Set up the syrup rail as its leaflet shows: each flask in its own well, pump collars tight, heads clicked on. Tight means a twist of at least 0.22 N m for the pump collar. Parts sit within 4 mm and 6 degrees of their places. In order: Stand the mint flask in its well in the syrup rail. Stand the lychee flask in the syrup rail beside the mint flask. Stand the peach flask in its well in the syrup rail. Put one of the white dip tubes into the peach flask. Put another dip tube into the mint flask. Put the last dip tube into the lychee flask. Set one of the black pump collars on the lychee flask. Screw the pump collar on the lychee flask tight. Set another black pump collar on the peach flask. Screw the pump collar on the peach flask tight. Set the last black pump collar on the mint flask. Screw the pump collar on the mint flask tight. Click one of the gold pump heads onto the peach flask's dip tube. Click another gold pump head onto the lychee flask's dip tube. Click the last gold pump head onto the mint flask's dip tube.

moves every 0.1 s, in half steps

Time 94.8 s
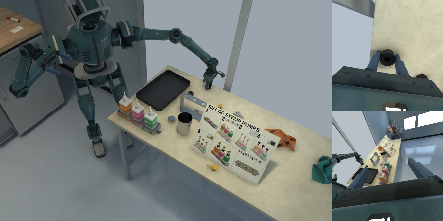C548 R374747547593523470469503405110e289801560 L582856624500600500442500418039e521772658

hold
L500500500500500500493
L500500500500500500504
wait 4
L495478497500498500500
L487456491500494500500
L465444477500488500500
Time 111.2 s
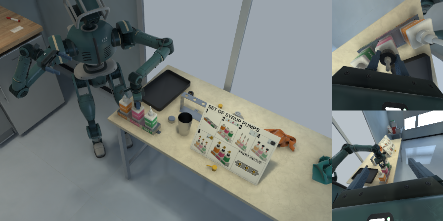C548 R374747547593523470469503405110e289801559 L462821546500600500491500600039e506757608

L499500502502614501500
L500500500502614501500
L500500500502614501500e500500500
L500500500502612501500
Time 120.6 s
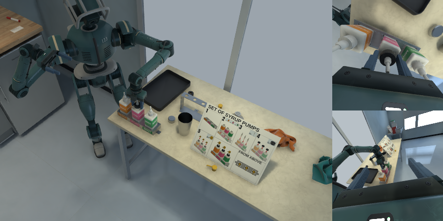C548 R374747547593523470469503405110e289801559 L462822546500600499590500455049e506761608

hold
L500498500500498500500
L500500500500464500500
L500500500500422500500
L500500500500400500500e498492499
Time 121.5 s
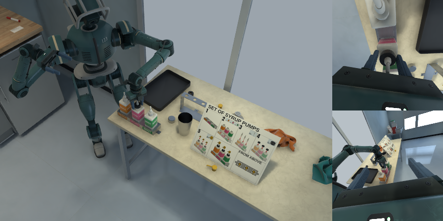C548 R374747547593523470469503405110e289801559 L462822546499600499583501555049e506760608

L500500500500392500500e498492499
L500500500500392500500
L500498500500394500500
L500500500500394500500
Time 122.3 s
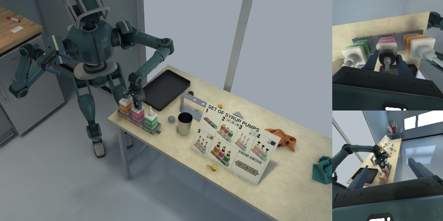C548 R374747547593523470469503405110e289801559 L462822546500600499444501583049e506758608

L500500500500394500500
L500500500500394500500e497490498
L500500500500394500500
L500500500500394500500
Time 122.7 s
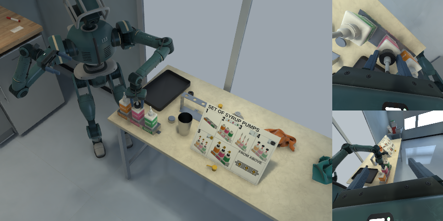C548 R374747547593523470469503405110e289801559 L462822546500600499402500520049e505756608

L500500500500394500500
L500500500500394500500
L500500500500392500500e495488497
L500500500500392500500
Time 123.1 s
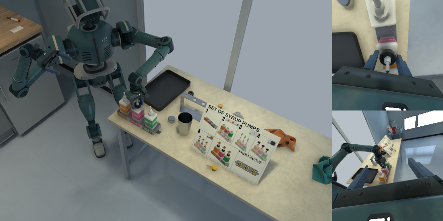C548 R374747547593523470469503405110e289801559 L462822546500600499417499444049e505755608

L501500498500394500500
L500500500500394500500
L500500500500394500500
L500500500500394500500
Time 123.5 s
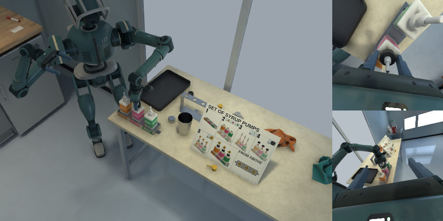C548 R374747547593523470469503405110e289801559 L462822546500600499490499400049e505753607

L500500500500396500500e495490497
L500500500500420500500
L500500500503450500500
L500500500503476500500
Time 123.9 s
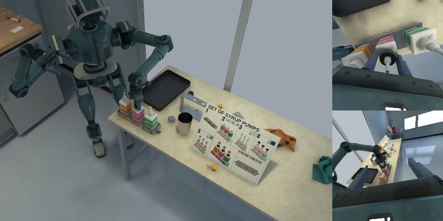C548 R374747547593523470469503405110e289801559 L462822546500600500540500408049e504752607

hold
hold
L500500500500500500484
hold
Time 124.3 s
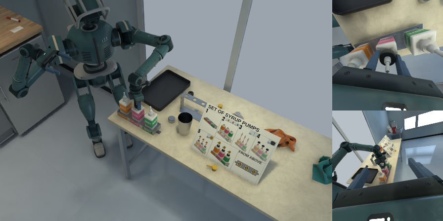C548 R374747547593523470469503405110e289801559 L462822546500600501541500409044e504752607

hold
hold
L500500500500504500500
L500500500500538500493
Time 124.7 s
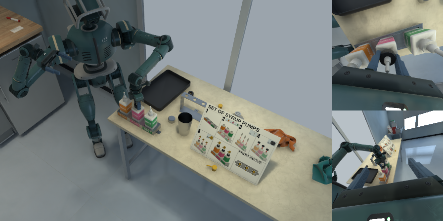C548 R374747547593523470469503405110e289801559 L462822546501600501538500407039e504752607

L500500500499582502504
L500500500499606502500
L500500500500612500500e502504501
L500500500500600500500
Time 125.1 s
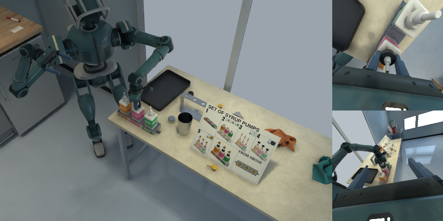C548 R374747547593523470469503405110e289801559 L462822546501600500473500404039e504753607

L500500500500586500500
L500500500499578502500
L500500500500576503500
L500500500502576501500
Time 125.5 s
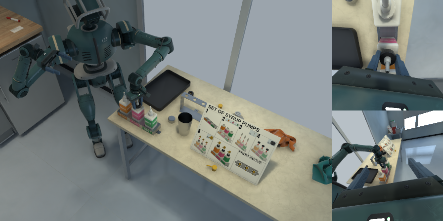C548 R374747547593523470469503405110e289801559 L462822546500600500419500442039e505755607

L499500502500576500500
L499500502500576500500e500498500
L500500500500478500500
L501500498
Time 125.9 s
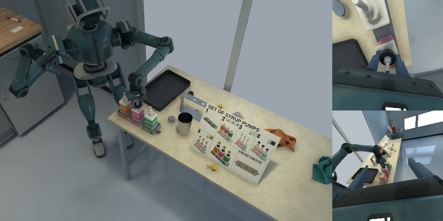C548 R374747547593523470469503405110e289801560 L462822546500600499412500453039e505755607

hold
hold
hold
L501500498500518500500
L501500498500534500500
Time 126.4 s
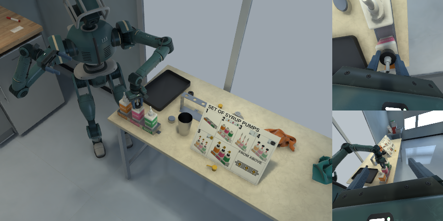C548 R374747547593523470469503405110e289801560 L462822546500600500411500455039e505755607

L500500500500526500500
hold
hold
L500500500498502499513
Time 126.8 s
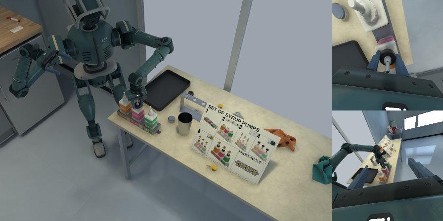C548 R374747547593523470469503405110e289801560 L462822546500600500406500465039e505755607

hold
L501500498500502500500
L501500498
hold
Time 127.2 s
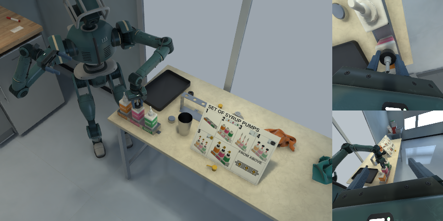C548 R374747547593523470469503405110e289801560 L462822546500600500406500465041e505755607

hold
hold
hold
L500496500
L500476500
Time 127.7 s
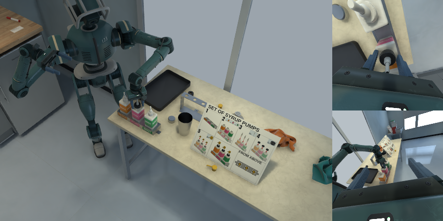C548 R374747547593523470469503405110e289801560 L462822546500600500406500466052e505755607

L500452500
L500426503
L507412505
L533426523500498500500
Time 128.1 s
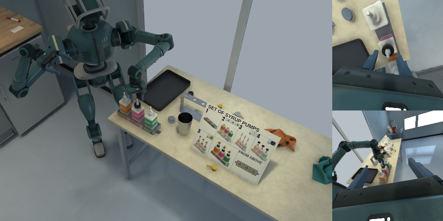C548 R374747547593523470469503405110e289801560 L463808547500600499406500466052e505749609

L562454544500496500504
L580490557500494500500
L585516560502494501500
L585532560503494500500
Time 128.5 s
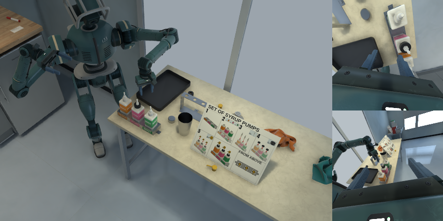C548 R374747547593523470469503405110e289801560 L478804557500600499407500462056e514750624

L585538560501494498500
L583540559500494500500
L583542559
L581542558500496500500
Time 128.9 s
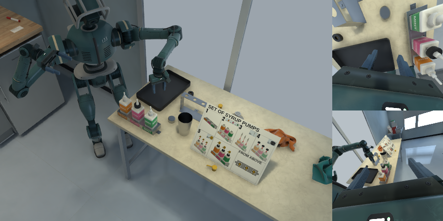C548 R374747547593523470469503405110e289801560 L497812570500600499409500459056e520756642

L583542559501494498500e508518575
L583542559501494498500
L581540558500494500500
L583540559500494500500
